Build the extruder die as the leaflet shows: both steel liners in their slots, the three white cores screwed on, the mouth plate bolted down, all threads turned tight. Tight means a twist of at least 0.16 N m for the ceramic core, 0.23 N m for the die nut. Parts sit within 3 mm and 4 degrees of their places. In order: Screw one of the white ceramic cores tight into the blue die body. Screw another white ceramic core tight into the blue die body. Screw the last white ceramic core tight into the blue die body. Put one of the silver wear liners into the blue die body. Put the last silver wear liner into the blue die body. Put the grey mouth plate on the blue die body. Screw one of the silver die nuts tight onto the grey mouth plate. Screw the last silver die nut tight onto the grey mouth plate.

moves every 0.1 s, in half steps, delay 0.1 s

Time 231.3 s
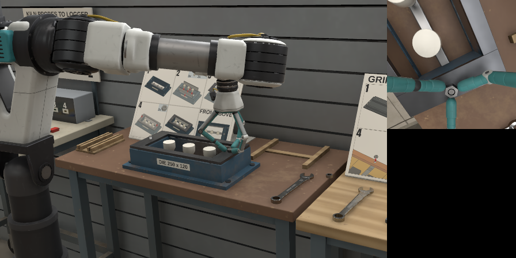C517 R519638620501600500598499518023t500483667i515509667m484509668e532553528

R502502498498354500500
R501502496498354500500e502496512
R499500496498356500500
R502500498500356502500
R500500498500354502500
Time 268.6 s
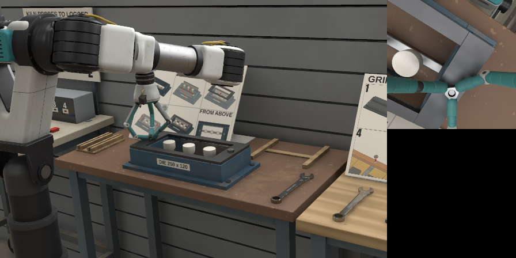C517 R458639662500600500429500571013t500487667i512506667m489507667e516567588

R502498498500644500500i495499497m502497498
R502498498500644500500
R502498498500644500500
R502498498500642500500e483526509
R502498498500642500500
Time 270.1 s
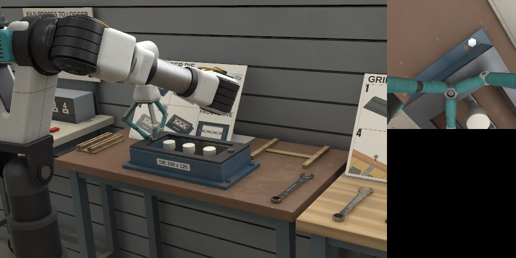C517 R458639663500600500598500480013t500487667i511506667m488506667e510582586

Rm503499499
R501498496500498500500t500501499i499500499m501499499
R501498496500494500500t500501500i499500500m500500499
R501498496500468500500t500499500i501500500m499500500
R502500498500426500500t500498500i502501500m499501500
R502500498498388500500t500498500i502501500m498501500
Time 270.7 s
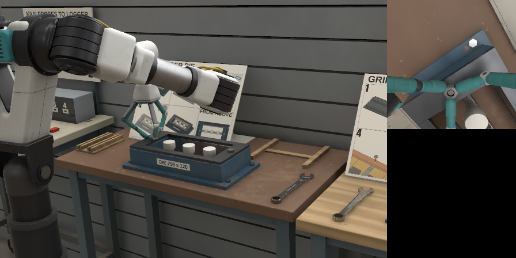C517 R458639663501600500600499495017t500485668i512507667m487507667e511581586

R500500498498366500500t500497500i503502500m497502500e508464519
R499500496498358500500
R501500496500356502500
R501500496500356502500i501501500
R502500498500356502500
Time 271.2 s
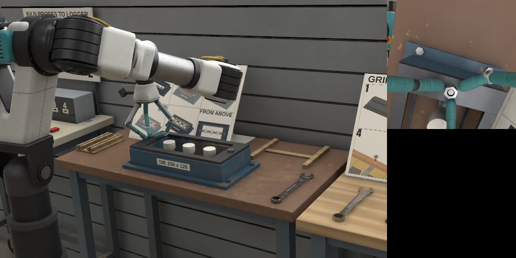C517 R458639662500600500560500580023t500482667i515509667m484509667e514574587

R502500498500354500500t500499500i501500500e501466518
R500500498500354500500m500501500
R502498498500354500500
R501500496498356500500
R501500496498356500500
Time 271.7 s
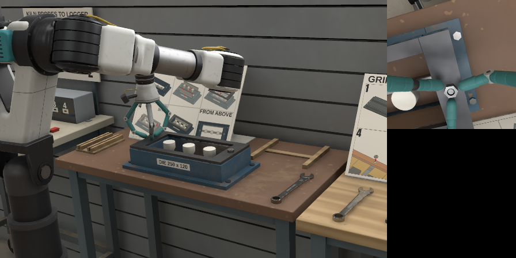C517 R458639663500600500462500593024t500481667i516509667m484510667e516568588

R502500498500356500500
R502500498500354500500e498470519
R501500496500354500500
R502500498500354500500
R502500498500354500500
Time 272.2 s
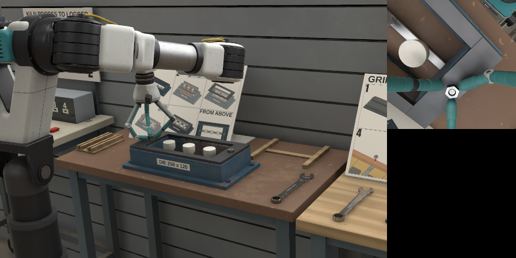C517 R458639662501600500401501516024t500481667i516509667m484510667e517562589

R502498498500354500500
R501500496500356500500
R499500496500356500500
R500500498500356500500e495472517
R500500498498354500500
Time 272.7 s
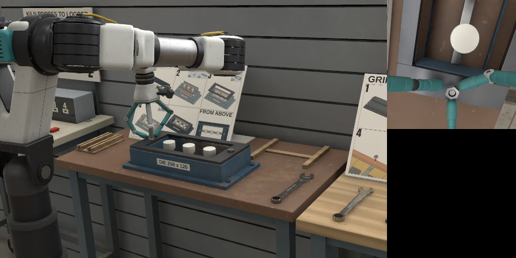C517 R458639663500600500435500424024t500481667i516509667m484510667e517558590

R502498498500354500500
R502500498500354500500
R501498496500354500500
R501500496500380500500
R499500496500424500500
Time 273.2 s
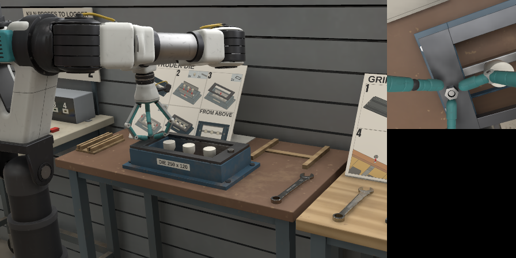C517 R458639663501600500530500405024t500481667i516509667m484510667e518553591

R502500498500464502500
hold
hold
R502500498500500500500
Rt500503500i498499500m502499500
R499500496500502500500t500505500i496498500m504498500
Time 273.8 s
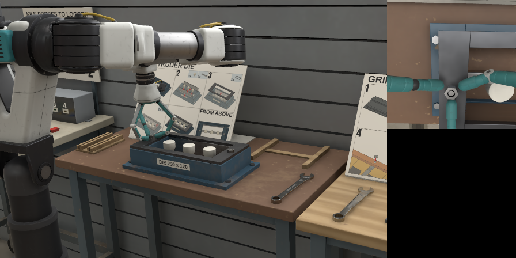C517 R458639663500600500545500410023t500482667i515509667m484509667e518553591

R501500496500506500500t500505500m504498500
R501500496500516500500t500505500i496498500m504498500
R502500498500530500500t500505500i496498500m504497500
R502500498500566500500t500501500i500499500m500499500
R502500498500602500500t500502498i497498498m503498498e490512512
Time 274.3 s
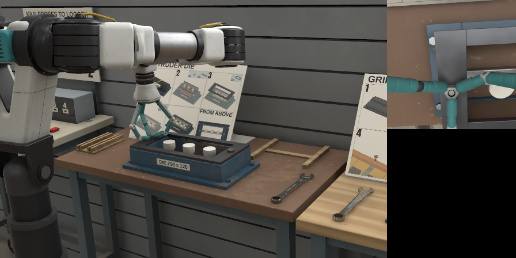C517 R458639663500600500530500404014t500488668i512507668m488508668e518554591

R502500498500628500500t500503497i496498497m505497496
R502500498500638500500
R502500498500642500500
R502498498500642500500m504496498
R502498498500642500500e488520511
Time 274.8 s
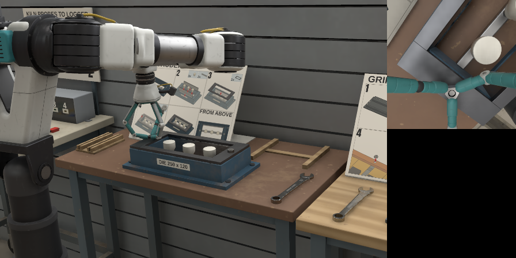C517 R458639663500600500440500420013t500488667i512506667m489508667e517558590

R500498498500642498500i495498498
R500498498500644498500
R500500498502644500500
R502498498502644500500e487524509
R502498498500642500500
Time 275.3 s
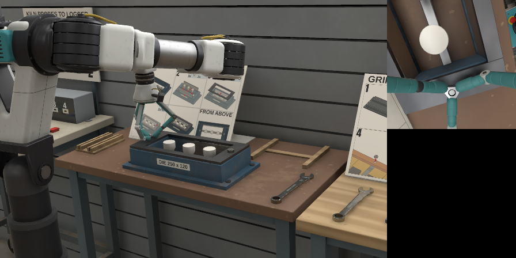C517 R458639662500600500400500508013t500488667i512506667m489507667e517562589

R502498498500642500500
R502498498500642500500e486522511
R502498498500644500500
R502498498500644500500
R502498498500644500500
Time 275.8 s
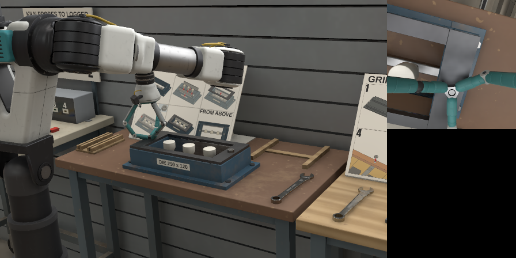C517 R458639662500600500454500589013t500487667i512506667m489507667e516567588

R502498498500642500500e485524509
R502498498500642500500i494500497m502497498
R502498498500642500500
R502498498502644500500
R502498498502644500500
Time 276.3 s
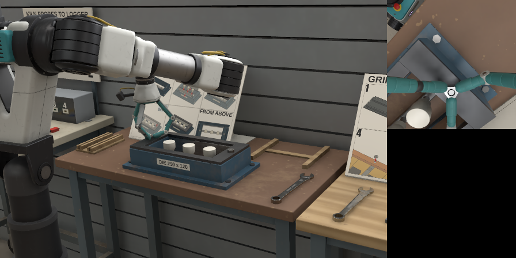C517 R458639662500600500550500586013t500487667i511507667m489506667e514573587

R502498498502644500500e481530508
R502498498500642500500
R502498498500642500500
R502498498500636500500i496498498m504498498
R502498498500598500500
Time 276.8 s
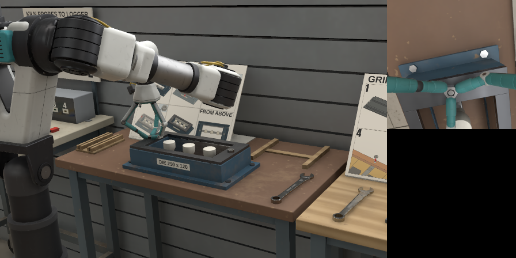C517 R458639663500600500600500504013t500487667i510507667m488506667e511580586

R502498498500556500500
hold
hold
hold
hold
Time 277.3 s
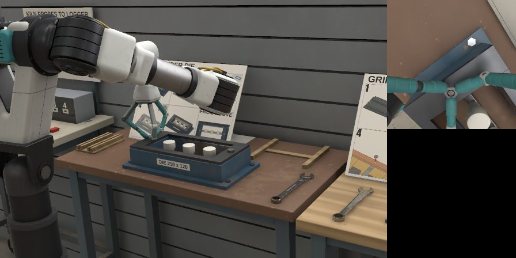C517 R458639663500600500598500479013t500487667i510507667m488506668e510582586

R502498498500496500500t500502499i498499499m502499498
R502498498500484500500t500499500i499500500m501500500
R501498496500446500500i501500500m499500500e501480514
R501498496500406500500t500498500i502501500m499501500
R501498496500374502500t500498500i502501500m498501500
R499500496500362502500t500497500i503502500m498502500
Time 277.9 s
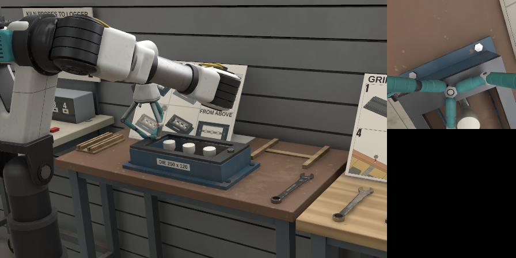C517 R458639663501600500598499522018t500484668i512508667m486507668e512578587

R502500498500356502500t500497500m497502500e505464517
R501500496500356500500i502501500
R502498498500354500500i502501500
R501500496500354500500
R500500498498354500500i501500500m500500499
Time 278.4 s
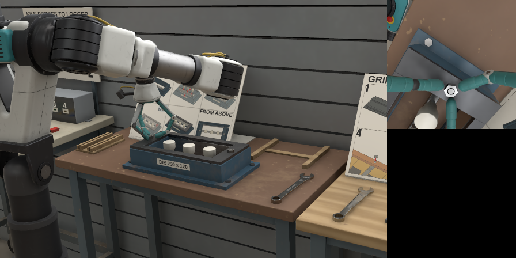C517 R458639662500600500532500595025t500481668i516510667m483509668e514572587

R502500498500356500500e500468520
R502500498500356500500
R502500498500356500500
R501500496498354500500
R502500498500354500500
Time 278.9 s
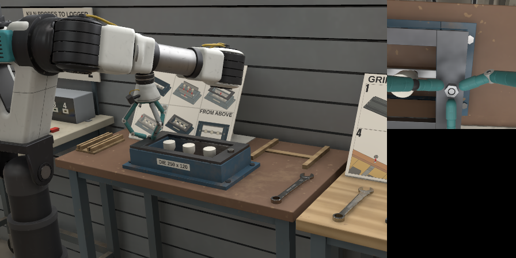C517 R458639663500600500436500577025t500481668i516509667m483509667e516566589

R502500498500354500500
R501500496500354500500
R499498496500354500500e496472519
R499500496498356500500
R502498498500356500500
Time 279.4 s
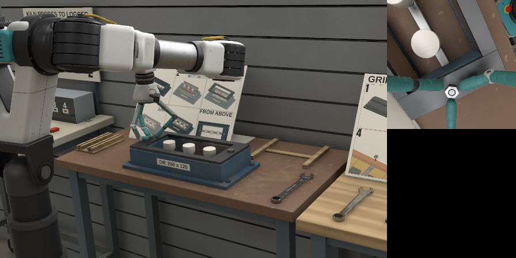C517 R458639663500600500401500485025t500481668i516509667m483509667e517561590

R502500498500356500500
R502498498500354500500
R501500496500354500500
R502500498500354500500e493476518
R502500498500354500500
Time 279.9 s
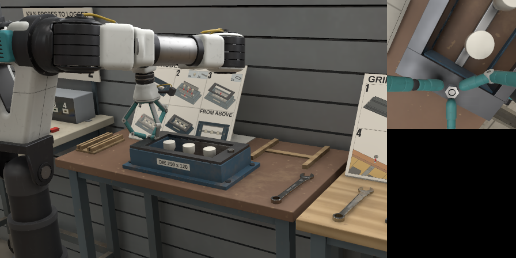C517 R458639663500600500462500408025t500481668i516509667m483509667e517556590

R502500498500356500500
R500498498500362500500
R499500496500400500500
hold
hold
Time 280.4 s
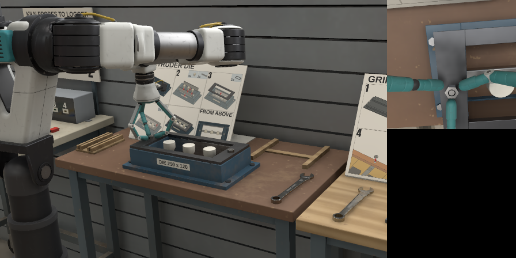C517 R458639663501600500542500409025t500481668i516509667m483509667e518553591

hold
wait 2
Rt500505500i496497500m504498500
R502500498500504500500
R502500498500514500500t500505500i496498500m504498500
R502500498500532500500t500505500i496498500m504498500
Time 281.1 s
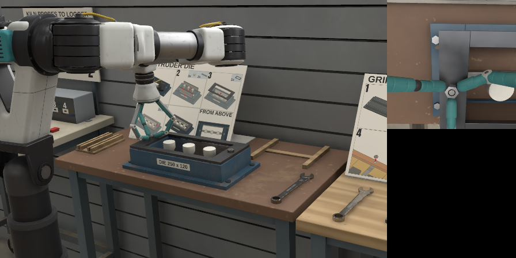C517 R458639663501600500543500410016t500486668i512507667m486508667e518553591

R501500496500566500500t500505500i496498500m500500501
R501500496500602500500t500504497i495497497m505497497e492510510
R501500496500628500500t500512491i485492490m515491490
R501500496500640500500t500518486i478488483m522486483
R501500496500642500500t500521485i475486481m525485482
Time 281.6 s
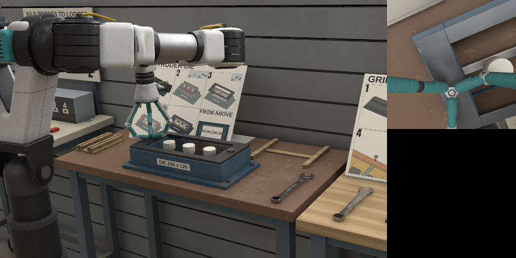C517 R458639663500600500486500401012t500489666i511506667m488507667e517555591

R499498496502644500500t500520486
R499498496502644500500t500516491i474485480m525484481e489522508
R499500496502644500500t500515491
R500500498500644500500m525484480
R500500498500644500500
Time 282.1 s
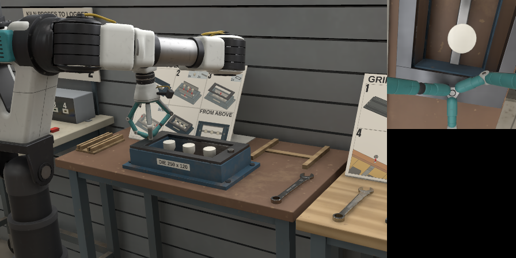C517 R458639662500600500408500460010t500492663i511506667m488507667e517560589

R500498498500644500500e488520511
R500498500500644500500
R500498500502644500500t500515493i474486479
R500498500502644500500
R500498502502644500500
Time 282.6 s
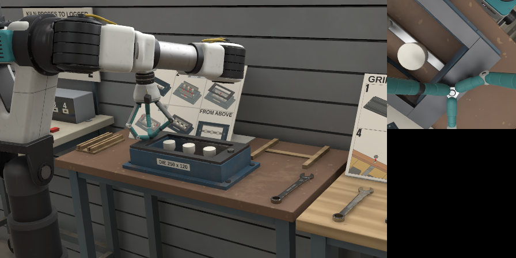C517 R458639662500600500418500557010t500491663i511506667m488507667e516565589

R500498502500644500500i473486478m526485479e485524509
R502500502500644500500
R502500502500644500500
R502498502502646500500
R502498502502646500500t500514494i473487478e485528507
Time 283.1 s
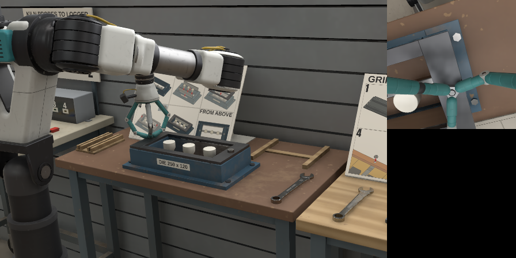C517 R457639662500600499505501600010t500491664i511506667m488507667e515571588

R504498501502644500500
R504498499502644500500
R504500499502644500500
R504500499502644500500e481530508
R504500499500644500500t500514494i473487477m526486478
